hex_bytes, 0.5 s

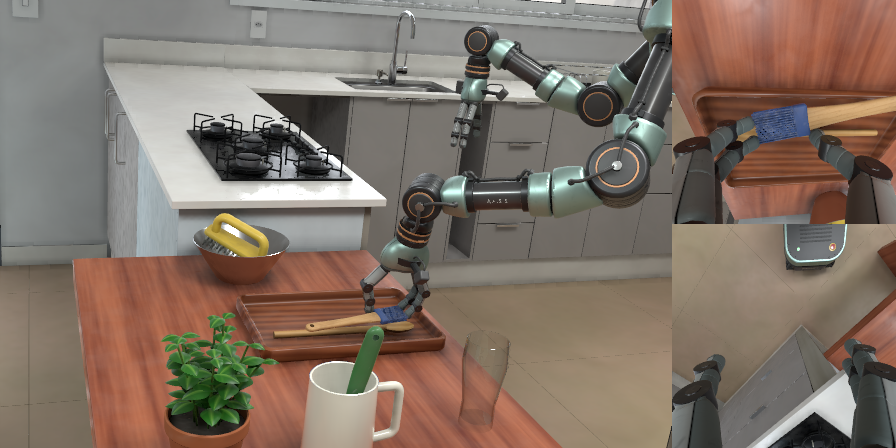R 367 428 2065, 0 100 0, -44 0 -90, 126, tips 0 -75 146, 12 74 147, -12 74 147. L 156 632 1452, -16 97 19, -94 -9 -32, 56, tips 0 36 146, 12 -40 147, -12 -34 147. Camera 721, 3 31 95, 100 -9 0

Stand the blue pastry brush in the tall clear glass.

80080080080080080000080080080080080080080080080091C8B365766A4E54F8AB7800800800800800800800800800
